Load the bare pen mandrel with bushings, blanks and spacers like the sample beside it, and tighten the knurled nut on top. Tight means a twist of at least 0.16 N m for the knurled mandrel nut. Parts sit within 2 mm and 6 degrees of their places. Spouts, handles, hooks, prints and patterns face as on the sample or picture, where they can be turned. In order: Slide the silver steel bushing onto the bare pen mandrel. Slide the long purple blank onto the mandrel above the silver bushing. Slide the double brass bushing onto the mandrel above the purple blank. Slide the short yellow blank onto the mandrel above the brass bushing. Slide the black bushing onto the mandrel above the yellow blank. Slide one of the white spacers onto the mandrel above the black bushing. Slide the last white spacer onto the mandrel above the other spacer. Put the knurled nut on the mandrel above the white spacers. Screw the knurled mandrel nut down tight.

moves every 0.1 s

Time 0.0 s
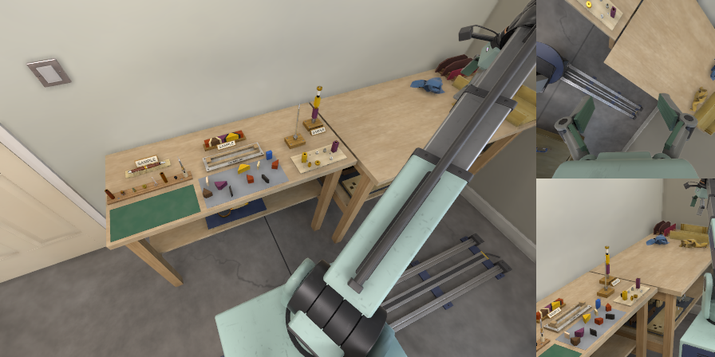C552 R635598406491596528549480585096e624554374

R500500500500500500460
R497503501500501501460
R493508504500503502460
R485518508501506504460
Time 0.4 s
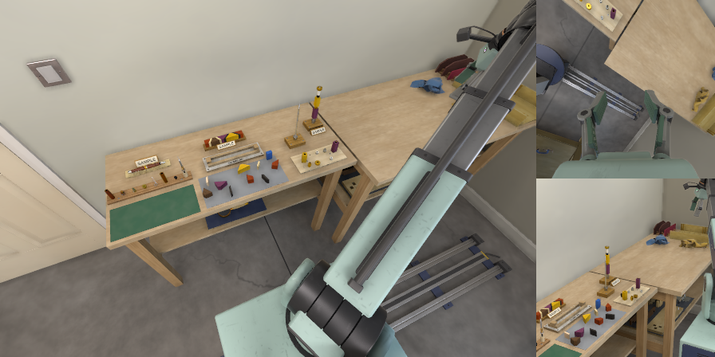C552 R634599407491596528550480584049e624555374

R475529514501510506460
R466540518502514508476
R459547522503517510500
R456551524504518510500
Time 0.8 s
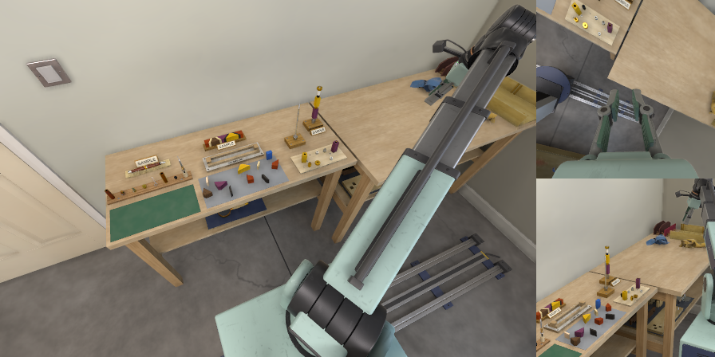C552 R623612413487594532565484575022e617566377

R455552524505519511500
R454553524505518511500
R455552524506518510500
R455552525506518510500
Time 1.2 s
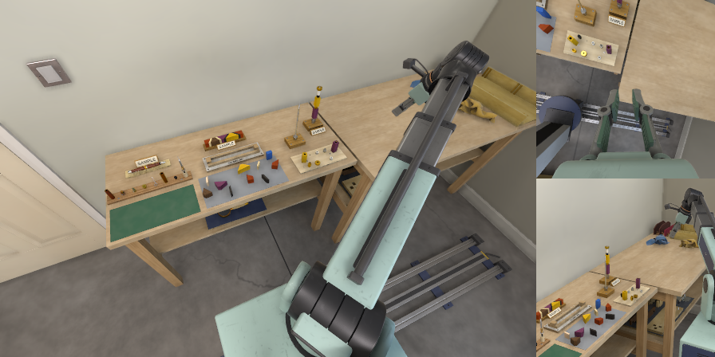C552 R608630421484590540580488559022e605583379

R455552525507518509500
R455553524508518509500
R455553524508518508500
R455552524509518508500
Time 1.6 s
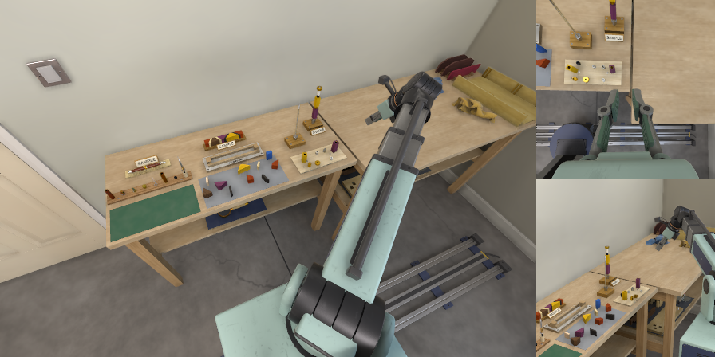C552 R593647430484585551591493540022e592601379

R455552525509518508500
R455552525510518507500
R455552525510518506500
R457551524510517505500
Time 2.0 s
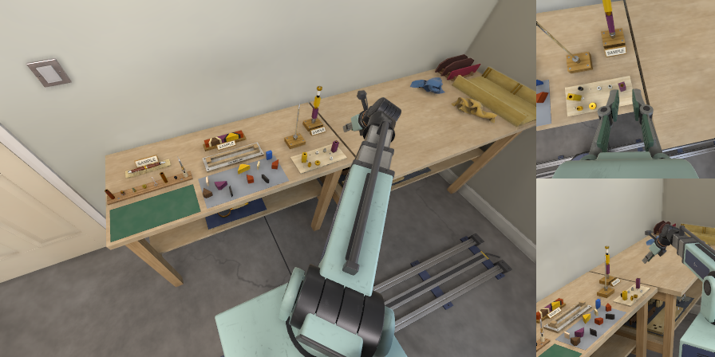C552 R579664438490577563598497520022e577619380

R460548522509516504500
R467540518508513503500
R475529513506509502500
R484517508504506502500
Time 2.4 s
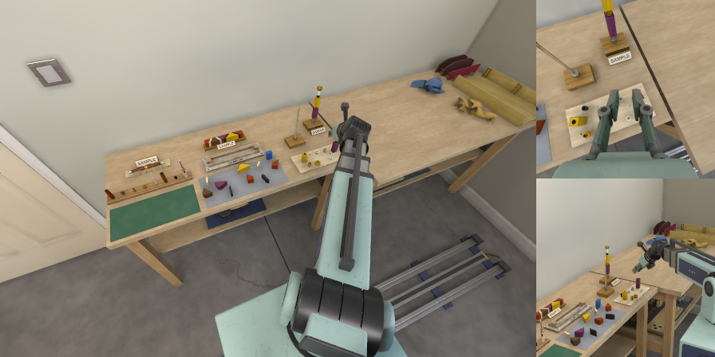C552 R568677444496571570600499506022e563633380

R492508504502503501500
hold
hold
hold
R500505501
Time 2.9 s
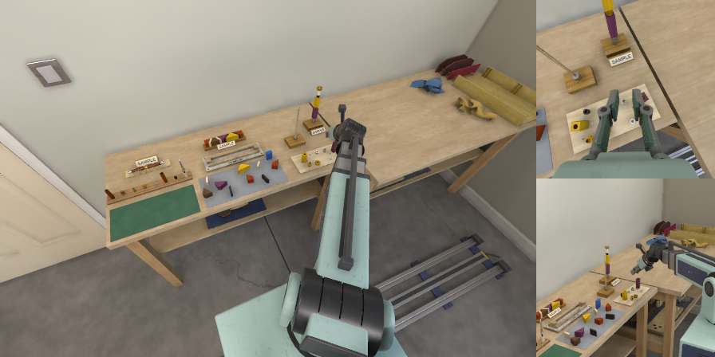C552 R567678445497571571600500504022e561636381

R498511503500499500500
R496522506
R495531508
R495541506500499500500
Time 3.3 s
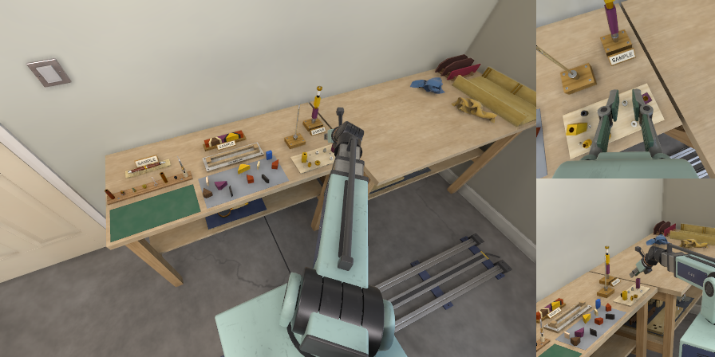C552 R566684446497571571600500505022e561640382

R497545504
R498543501
R500536500
R500527500
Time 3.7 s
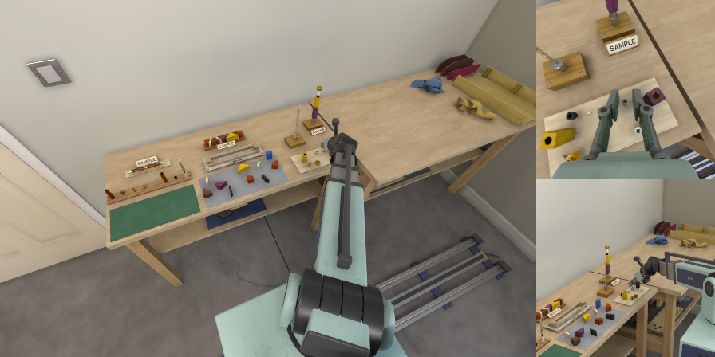C552 R565698447496570571600500505022e560652384

R500518500
R500510500
hold
hold
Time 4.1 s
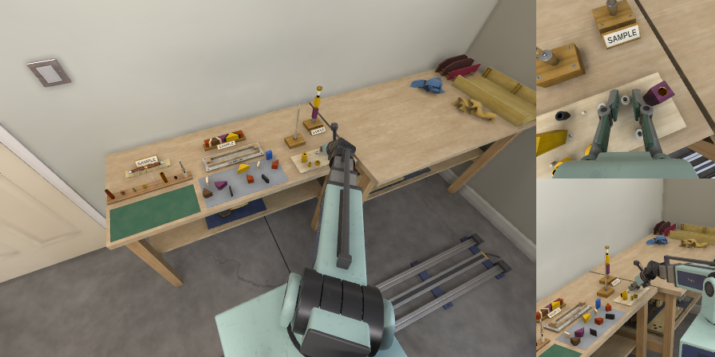C552 R565703447496570571600500505022e560656384

R500500500500500500486
hold
hold
hold
hold
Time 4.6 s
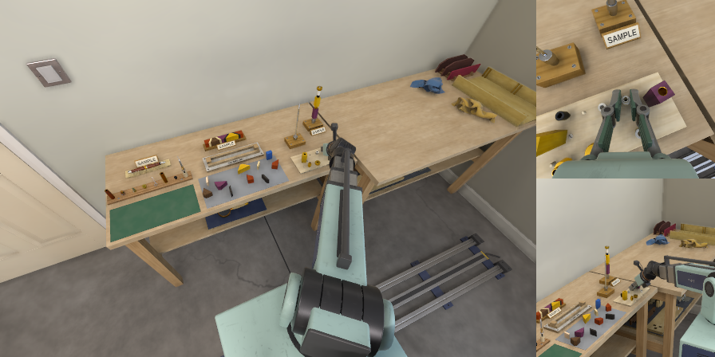C552 R565703447496570571600500505014e560656384

hold
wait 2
R500494500
R499486500
R495472502500499500500
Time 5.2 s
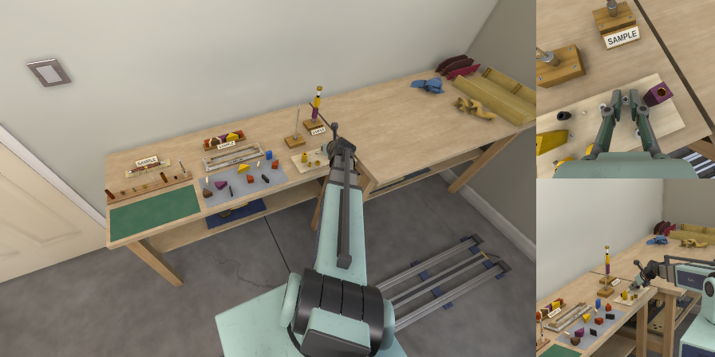C552 R565701447496570571600500505014e560655384

R490459505500498500500
R482448509500496500500
R475442512501495500500
R471440515501494500500
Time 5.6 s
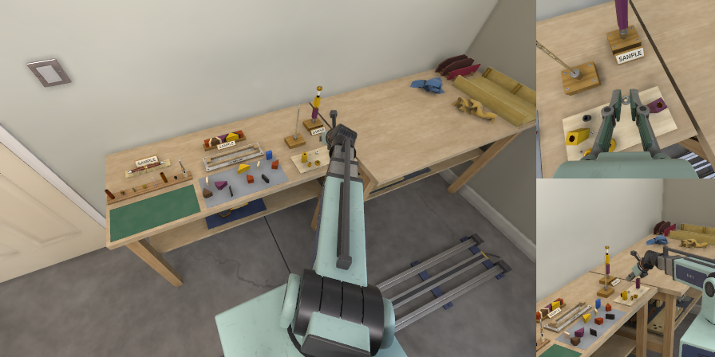C552 R560686450494571571600500509014e557642386

R469439516501494500500
R468438516500494500500
R468438516500494500500
R468439516500494500500
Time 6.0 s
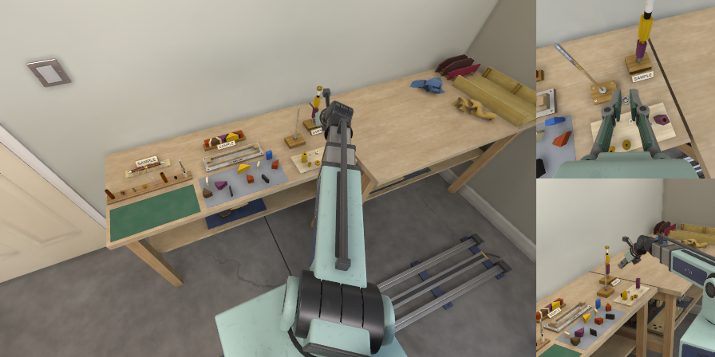C552 R550666455489571570599500515014e551625391

R467441517500494500500
R463451519501494500500
R461463520501495501500
R466478517501496501500
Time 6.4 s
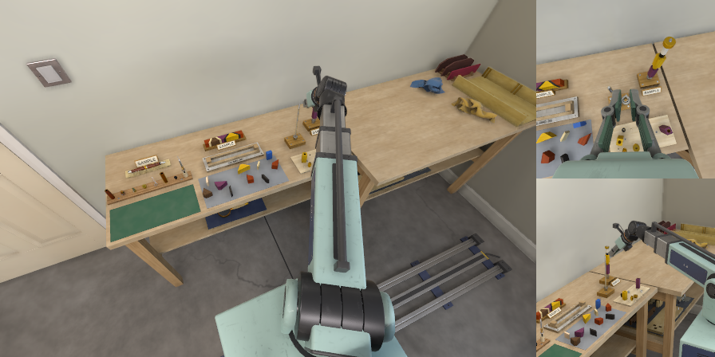C552 R538649461485570569598500522014e544611397

R474490513
R485497508
R493500504500499500500
hold
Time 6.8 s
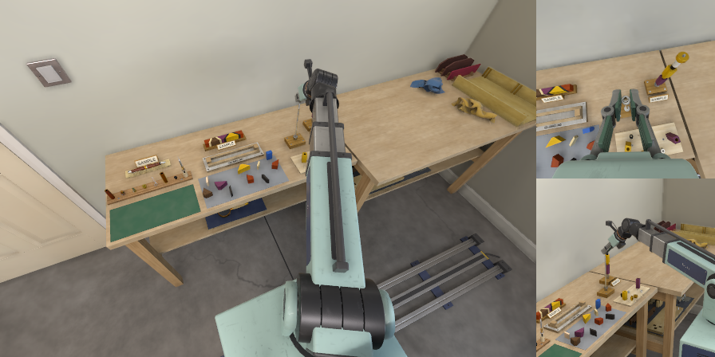C552 R532646464483570569597500524014e539609400

R499500500
hold
hold
R500502500
R501504500
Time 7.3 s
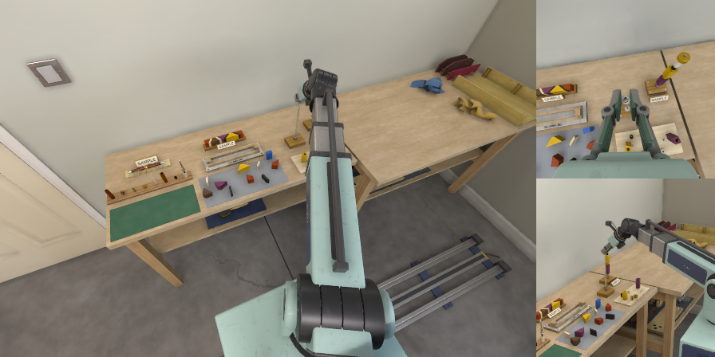C552 R532646464483570569597500524014e539609400

R501507500
R500508500
R500510500
R500514500
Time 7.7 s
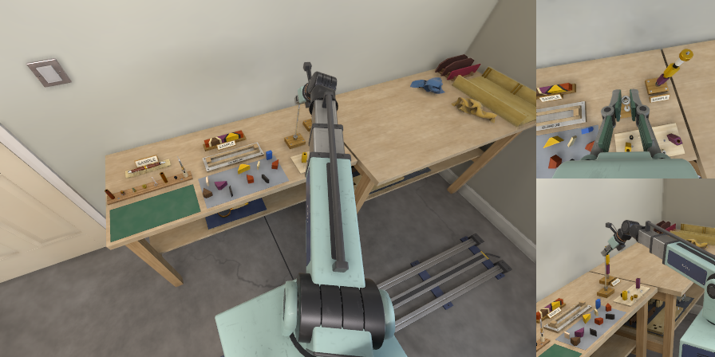C552 R532649464483570569597500524014e539611400

R500523500
R500533500
R500543500
R500552500499500500500
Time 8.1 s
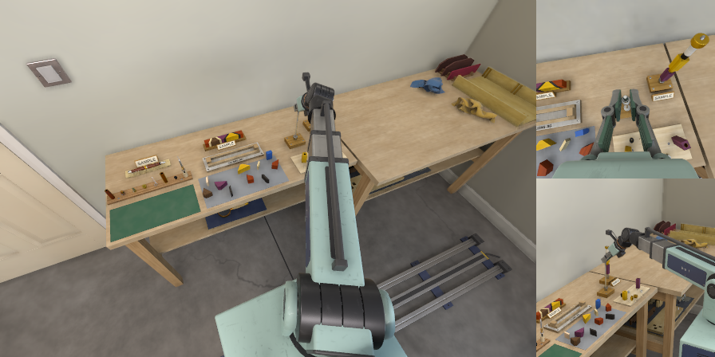C552 R532660464483570569597500524014e539619400

R500556500
R500558500
R500558500
R500556500
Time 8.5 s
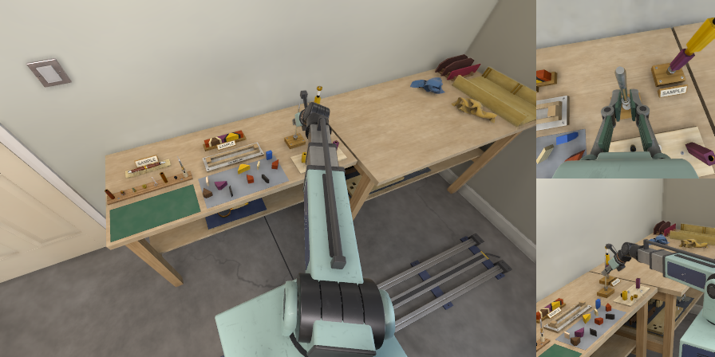C552 R532679465483571569597500524014e539635401

R500550499
R500542499
R500530499
R500520500
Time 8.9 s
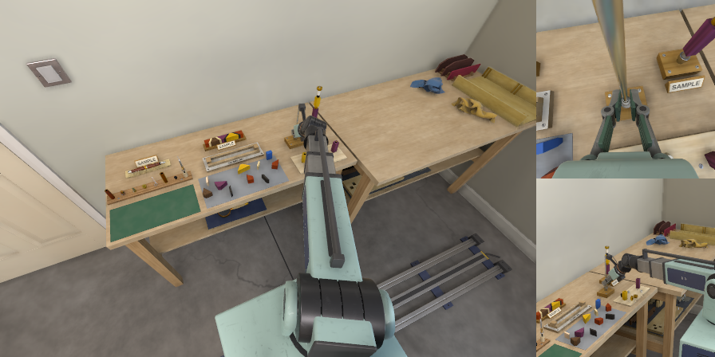C552 R532693464483571569597500524014e539647401

R500510500
hold
hold
hold
R500500500500500500520
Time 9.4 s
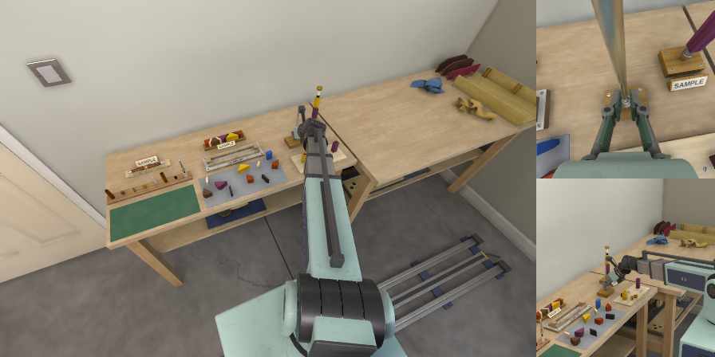C552 R532694464483571569597500524014e539649401

hold
hold
hold
R500500499
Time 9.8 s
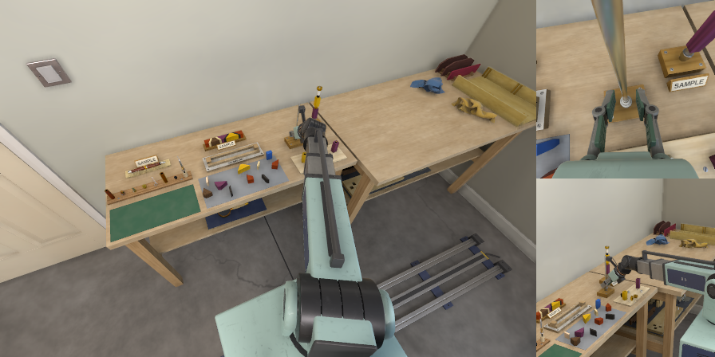C552 R532694464483571569597500524034e539649401

R501496495
R503491489500499500500
R510480478499497499500
R518473470497496499500
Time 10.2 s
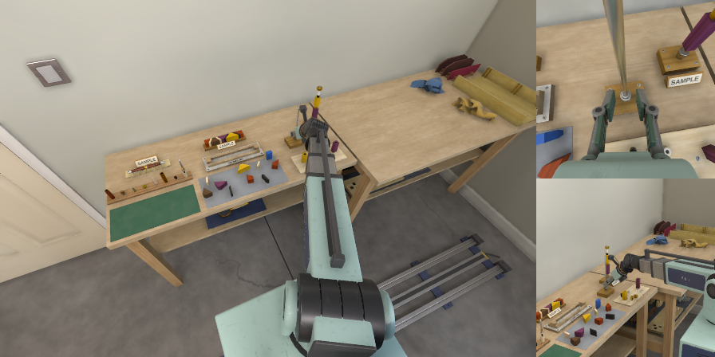C552 R533691460482571568597500526034e540647398

R534471468496493499500
R549474472495491498500
R561479477494489498500
R566482480494488498500
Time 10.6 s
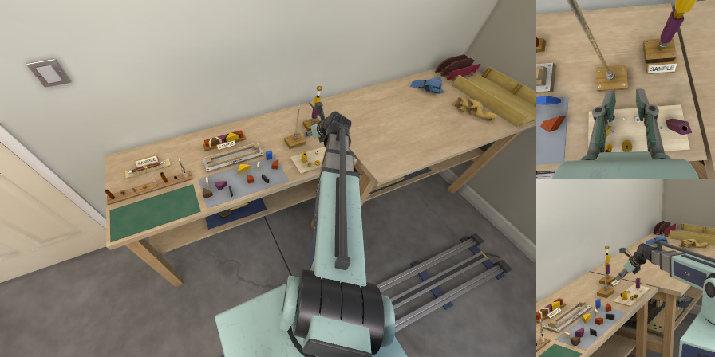C552 R549682451477575562594500535034e554638392

R568484482494488497500
R567487484494488497500
R560500491494489497500
R548513499495491498500
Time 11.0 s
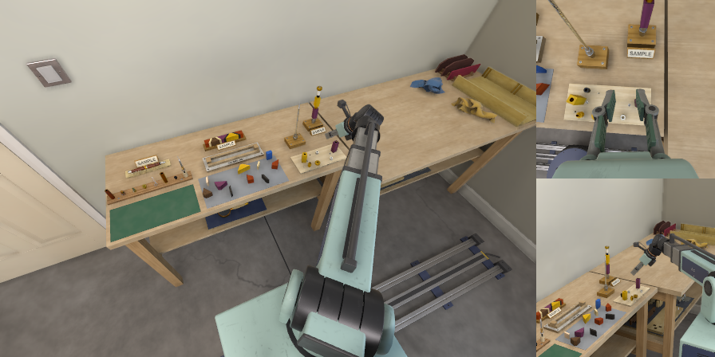C552 R570679446472580553588500548034e575632392

R530522506497494498500
R515521508498497499500
R504514506
R501507503
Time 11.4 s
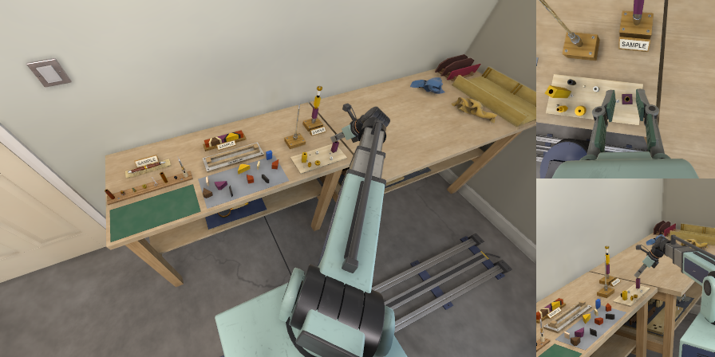C552 R576685448470581550586500551034e583636397

R500503501
hold
hold
R500505500
R501509500
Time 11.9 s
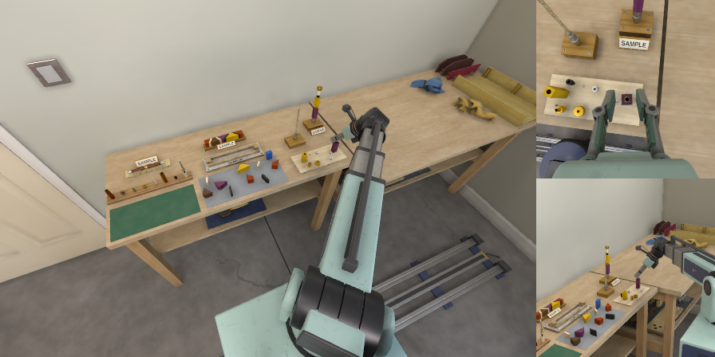C552 R576686448470581550586500551034e583637397

R502516500
R502520500
R501519500500500499500
R500516500
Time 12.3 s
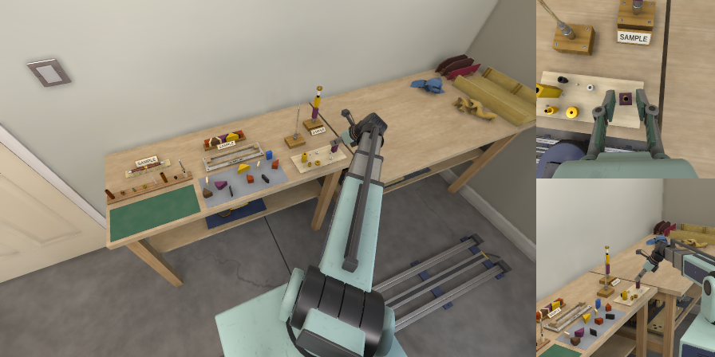C552 R576692448471581550586500551034e583642397

hold
hold
hold
R500500500500500500477
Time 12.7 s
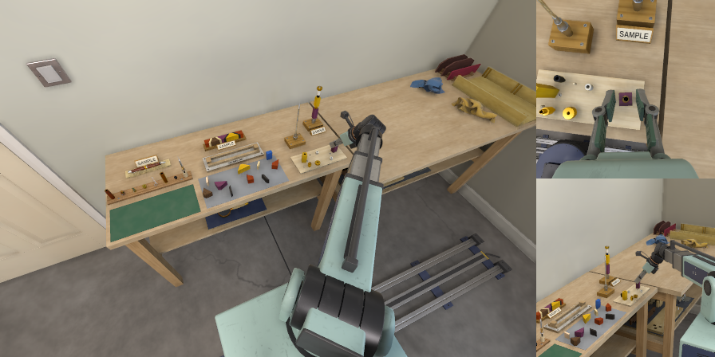C552 R576694448471582550586499551034e583644397

hold
hold
hold
hold
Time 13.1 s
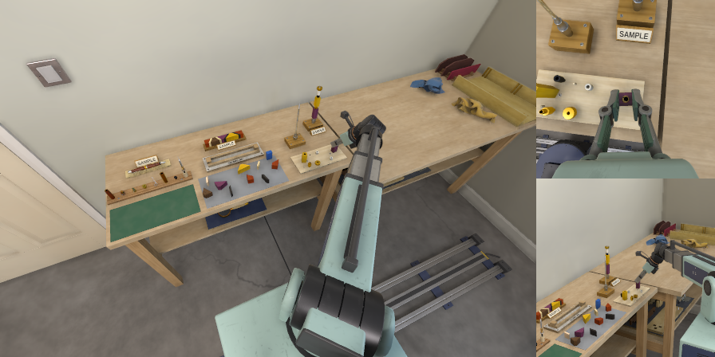C552 R576694448471582550586499551019e583644397

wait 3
R500495500
R499487500
R495474501500501500500
R488463502
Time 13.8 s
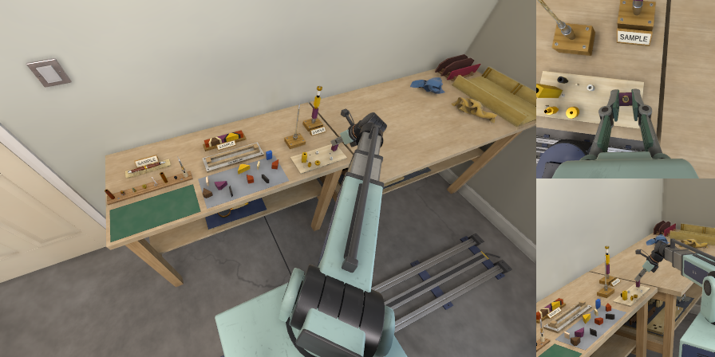C552 R576690448471582550586499551019e582641397

R477455504500502500500
R467450506500503501500
R460449508500504500500
R458448508500504500500
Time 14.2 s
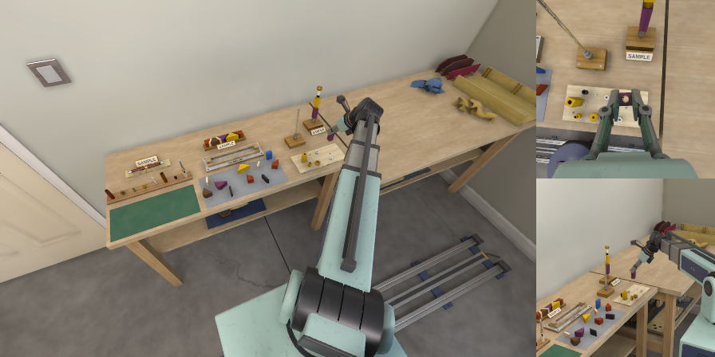C552 R567675450473582551588500548019e574628398

R457448508500504500500
R457448508501503501500
R457448508501503501500
R457448508501504501500
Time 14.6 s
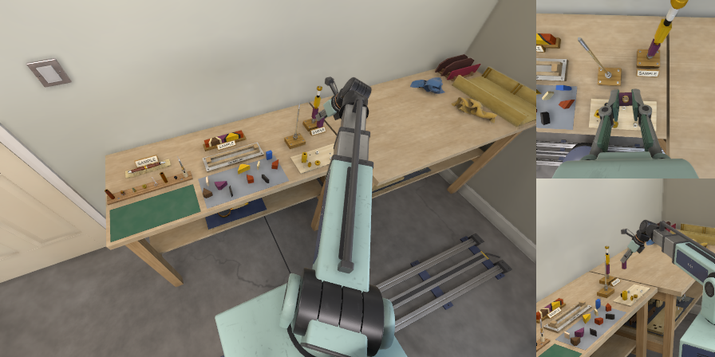C552 R553658453475582552590500544019e561613399

R457449509500504500500
R457451511500504500500
R460459518500503500500
R465470524500503501500
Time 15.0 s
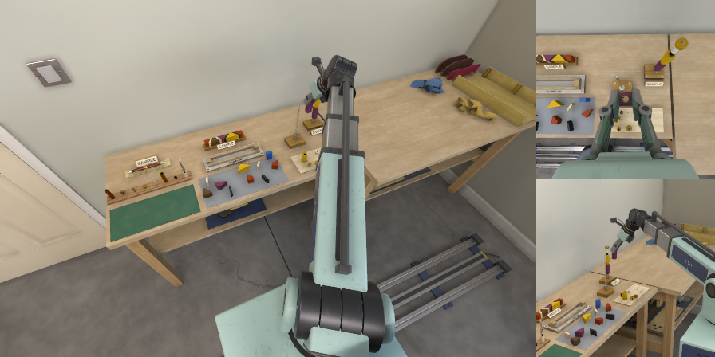C552 R539642457477582553592499540019e548600402

R474483526500503501500
R483493522
hold
R497499506
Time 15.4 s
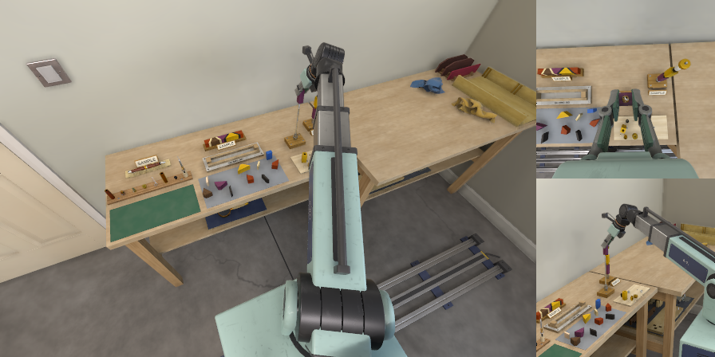C552 R532637464478582553593500538019e542596409

hold
hold
hold
R501503500
R501505500
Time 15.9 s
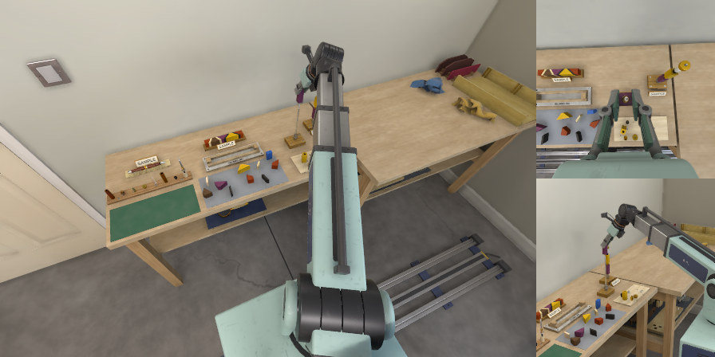C552 R532637464478582553593500538019e542596410

R501508500
R500509500500500499500
R500510500
R500512500
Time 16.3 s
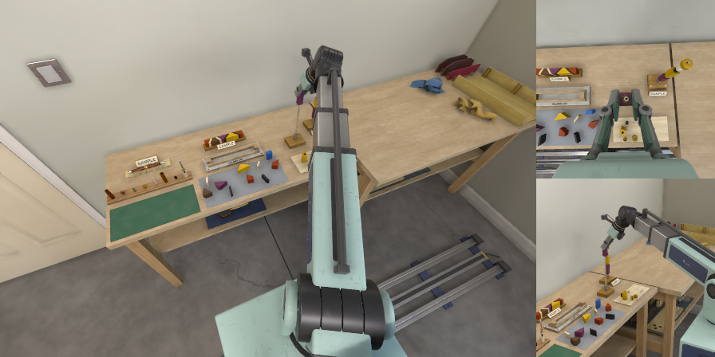C552 R532640464478582553593500538019e542598410

R500518500
R500527500
R500537500
R500546500
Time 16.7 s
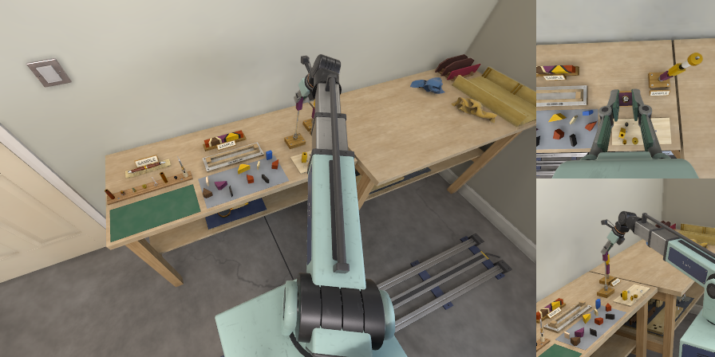C552 R532648465479582553593500538019e541605409

R501550500
R501552500
R500552500
R500551500
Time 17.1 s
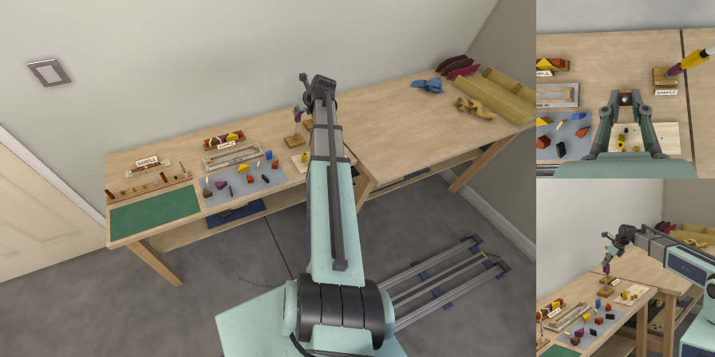C552 R532665465479582554593499538019e542619409

R500545500
R500538499
R500528499
R500520499
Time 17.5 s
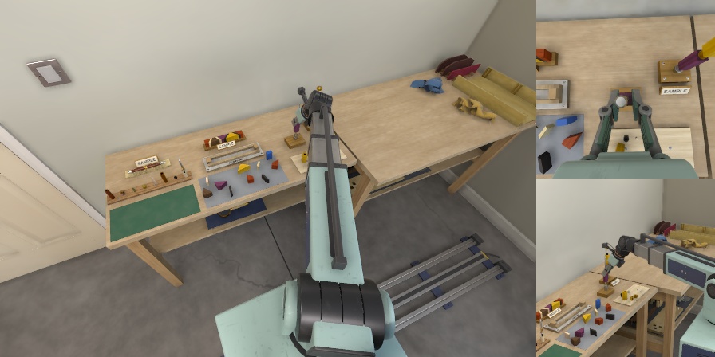C552 R532678465479582554593499538019e542631409

R500514500
R500511500
hold
hold
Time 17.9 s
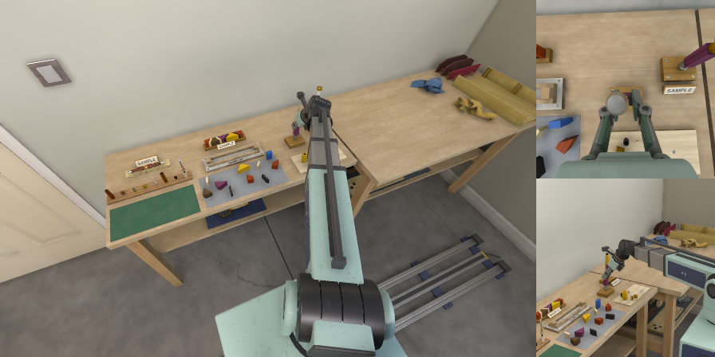C552 R532682465479582554593499538019e541634409

hold
hold
R500501500500500500511
hold
hold
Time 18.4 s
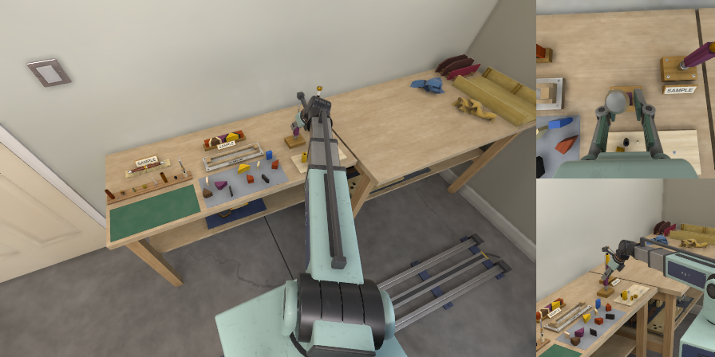C552 R532683464479582554593499538031e542634409

hold
R502499497500499500500
R504499491500498500500
R509499479500495500500
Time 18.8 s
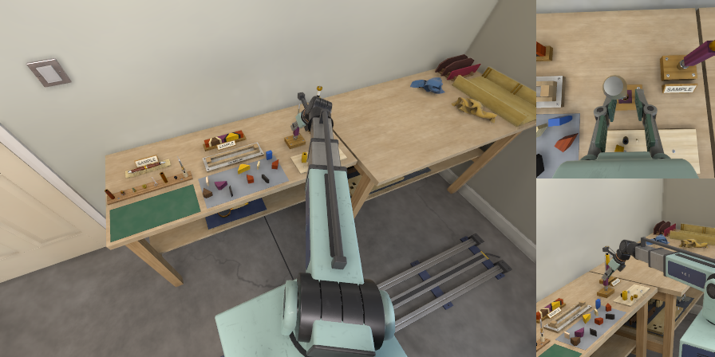C552 R533683463478582553592499539031e542634408

R514499464500491500500
R517501452499486500500
R518505446499481500500
R517508446499478500500
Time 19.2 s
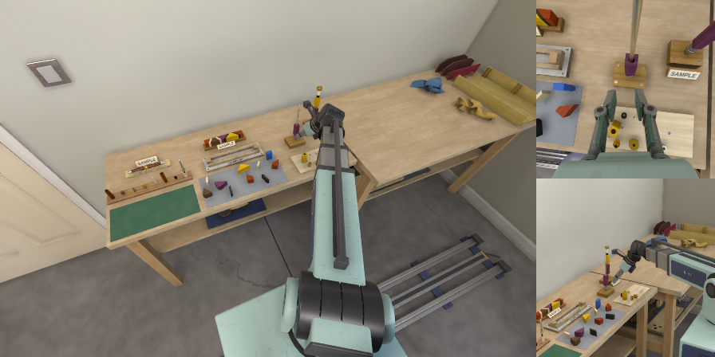C552 R538683448470582549585500553030e549634397

R516511447499476499500
R515511449499476499500
R514511452498477499500
R512509460499481499500
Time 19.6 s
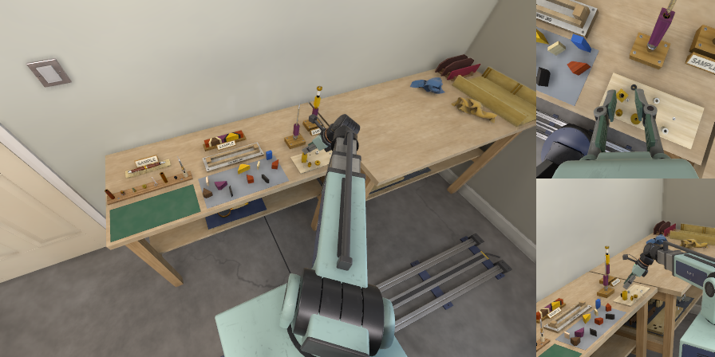C552 R543687431459583538568499574030e558637386

R509507470499486499500
R505504481499491500500
R503502490499495500500
hold
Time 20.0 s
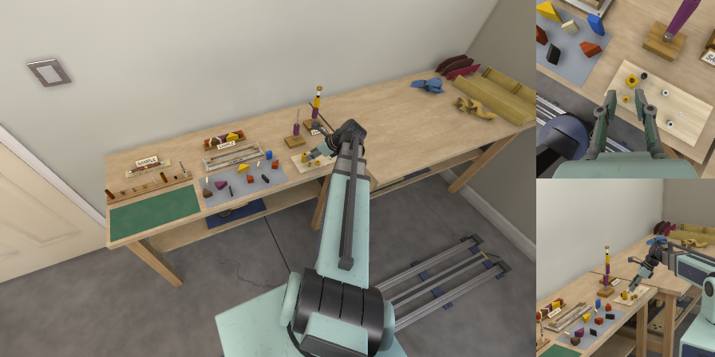C552 R545688425455583533560500580030e562638382

hold
hold
R500507501
R500514501
R500525501
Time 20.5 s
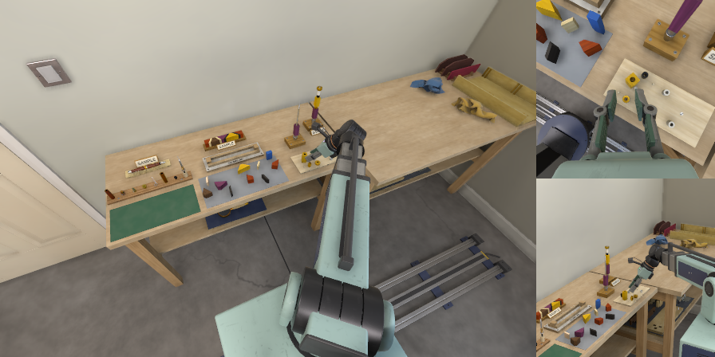C552 R545690425455583533559500581030e563639383

R500531500
R500529500
R500523500
R500513500
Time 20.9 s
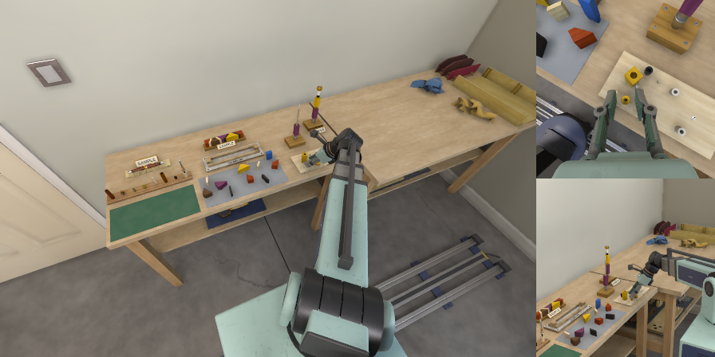C552 R545699425455583533559500581031e563647383

hold
hold
R500500500500500500478
hold
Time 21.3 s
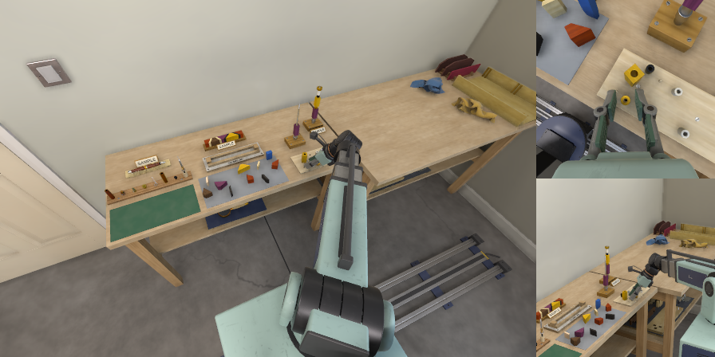C552 R545701425455583533559500580030e563648383

hold
hold
hold
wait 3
R500493500
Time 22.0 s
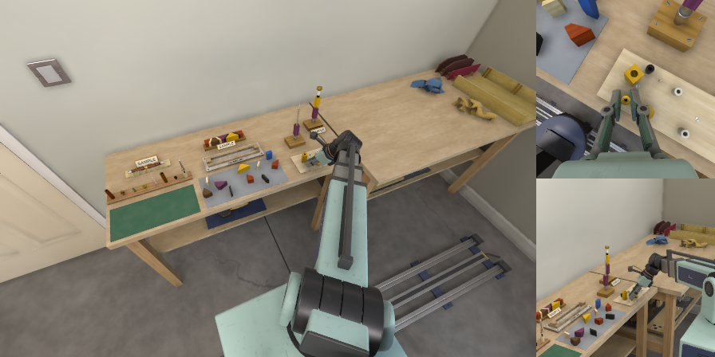C552 R545701425455583533559500580015e563648383

R500485501
R498469506500499500500
R495456513500498500500
R492445522500497500500
